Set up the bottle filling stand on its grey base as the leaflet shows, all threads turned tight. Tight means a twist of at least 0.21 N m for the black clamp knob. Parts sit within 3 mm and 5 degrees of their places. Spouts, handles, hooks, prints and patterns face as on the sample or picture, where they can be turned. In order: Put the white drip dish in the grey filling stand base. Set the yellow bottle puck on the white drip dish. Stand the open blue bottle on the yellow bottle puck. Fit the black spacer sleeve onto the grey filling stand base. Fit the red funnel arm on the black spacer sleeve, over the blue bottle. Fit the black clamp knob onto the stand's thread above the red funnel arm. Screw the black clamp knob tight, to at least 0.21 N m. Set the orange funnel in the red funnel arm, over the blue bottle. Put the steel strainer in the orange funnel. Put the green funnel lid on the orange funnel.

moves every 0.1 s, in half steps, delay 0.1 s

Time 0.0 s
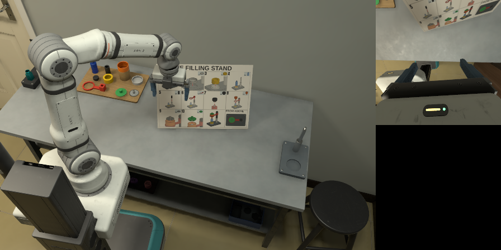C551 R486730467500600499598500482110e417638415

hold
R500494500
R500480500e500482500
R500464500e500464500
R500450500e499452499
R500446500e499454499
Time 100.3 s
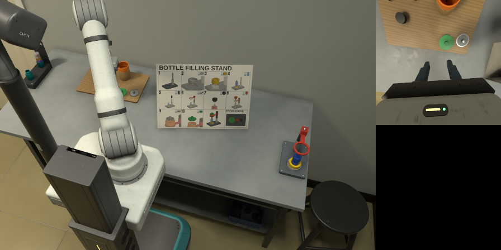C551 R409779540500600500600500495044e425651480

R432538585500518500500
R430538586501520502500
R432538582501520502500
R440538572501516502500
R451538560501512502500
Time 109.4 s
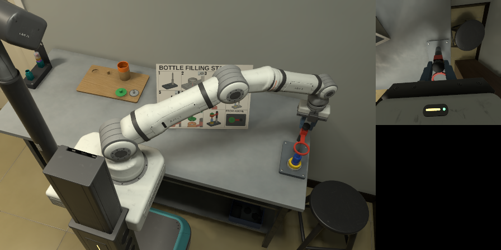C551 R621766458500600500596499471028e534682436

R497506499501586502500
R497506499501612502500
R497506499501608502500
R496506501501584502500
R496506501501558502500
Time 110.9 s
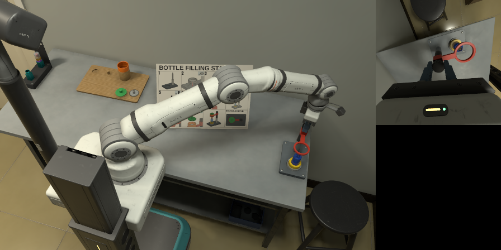C551 R621766458501600499446500416028e534682436

R496506505501584502500
R496506505501558502500
R496506505503542501500
R496506505503538501500
R499506506501538502500
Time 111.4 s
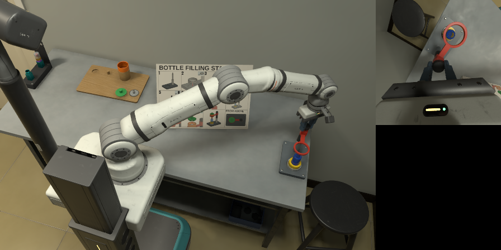C551 R621766458501600499406500467028e534682436

R499506506501544502500
R499506506501568502500
R499506506501594502500
R499506506501608502500
R499506506501612502500
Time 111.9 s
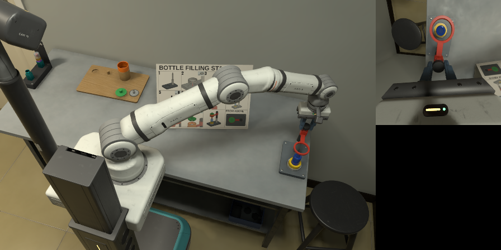C551 R620766458500600499402500519028e534682436

R499506506501614502500
R501506504501606502500
R501506504501570502500
hold
hold
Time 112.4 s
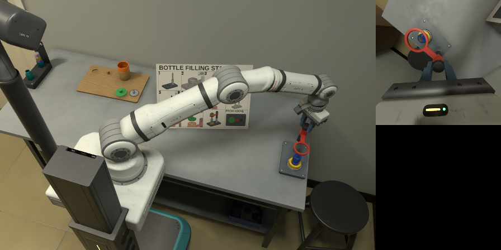C551 R620766458500600499451501587028e534682436

R501506504502502499500
hold
hold
R501500502500500500500
hold
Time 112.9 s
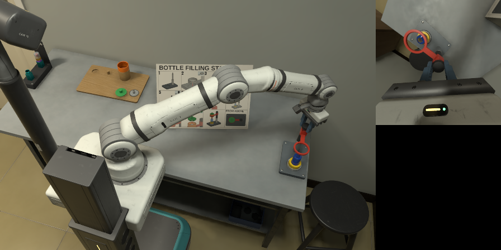C551 R620766458501600500453501588028e534682436

hold
hold
R500500500
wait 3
R500500500500500500511
hold
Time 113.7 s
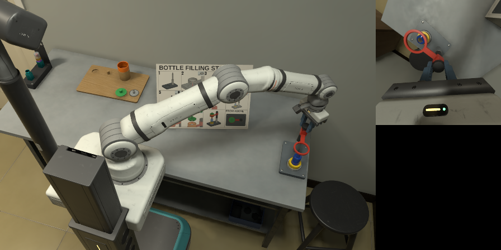C551 R620766458500600500453501588028e533681436

hold
hold
hold
R501500502500472500500
R499504503500426500500
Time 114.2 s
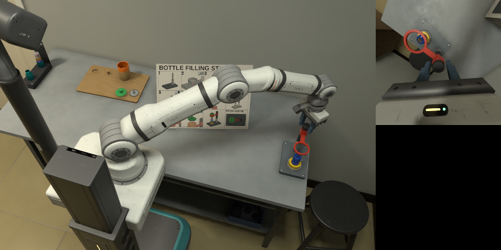C551 R620766458500600500453501588039e533681436

R499504503500392500500
R501502502500382500500
R500498500500382500500
R500500500500382500500
R500498500500382500500
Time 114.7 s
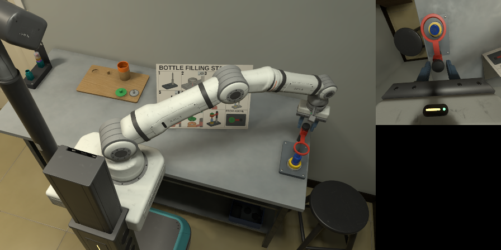C551 R620767458500600500403500524039e534682436

R500500500500382500500
R500500500500382500500
R500500500500382500500
R500498500500380500500
R500498500502380499500
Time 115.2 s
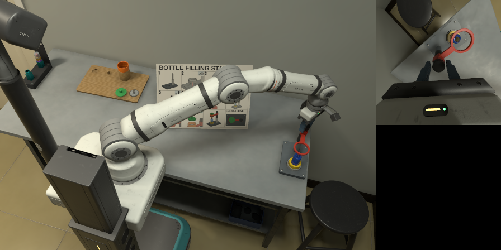C551 R620766458500600500430500429039e534682436

R500498500502382499500
R499500498500382500500
R499500498499382498500
R500500500499382498500
R500498500500382500500
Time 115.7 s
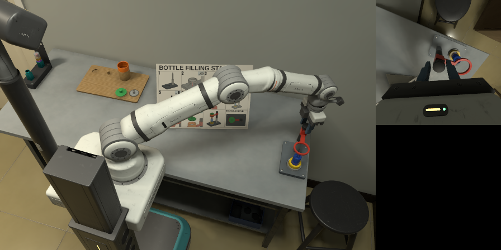C551 R620766458500600500527500404039e534682436

R500498500500380500500
R500500500500380500500
R500498500499382498500
R500500500499382498500
R500500500502382499500
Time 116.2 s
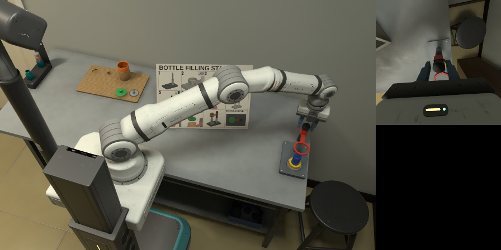C551 R620766458500600500597500474039e534682436

R500500500500382500500
R500498500500382500500
R500498500500380500500
R500498500502380499484
R502498499501382497500
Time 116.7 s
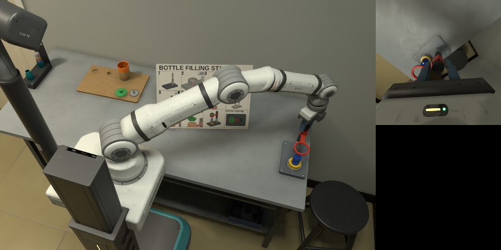C551 R620766458500600500571500570039e534682436

R500498500501382497500
R500500500500410500500
R499500503500454500500
hold
hold
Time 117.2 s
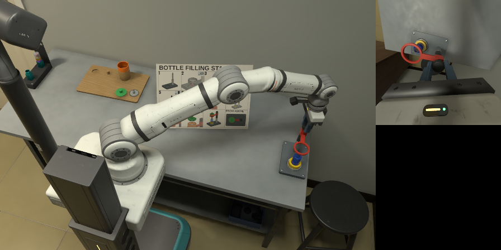C551 R620766458500600500497500600029e534682436

R499500503500510500490
R499500503500548500500
R499500503500590500500
R499500503501614502500
R499500503501620502500
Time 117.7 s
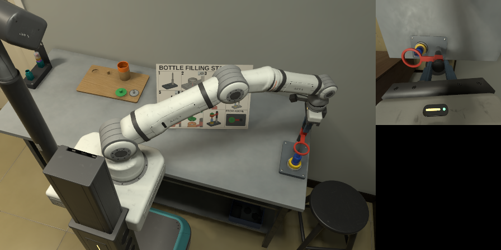C551 R620766458500600500526500597029e534682436

R499500503501622502500
R499500503500622500500
R499500503500622500500
R499500503501620502500
R499500503501620502500
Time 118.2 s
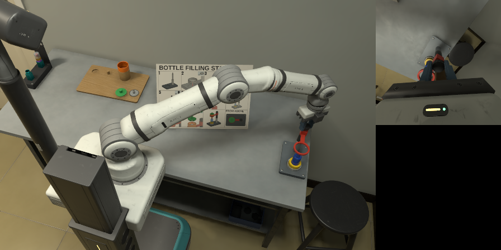C551 R620766458501600500597500526029e534682436

R499500503501620502500
R499500503501620502500
R499500503501622502500
R499500503501622502500
R499500503501616502500
